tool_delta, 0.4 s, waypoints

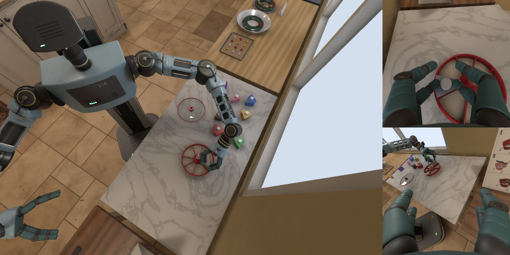R -453 647 -45, 83 53 19, 2 30 -95, 112, tips 19 -66 131, 19 66 131, -19 66 131, -19 -66 131. L 90 856 162, -49 65 -58, -77 -1 64, 31, tips 19 23 131, 19 -24 131, -19 -19 129, -19 19 129. Base. Camera 946, 1 92 39, 100 -1 0

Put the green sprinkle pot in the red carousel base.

R500500500 L504500496501500499501t500500500i500500500m500497502r500503502
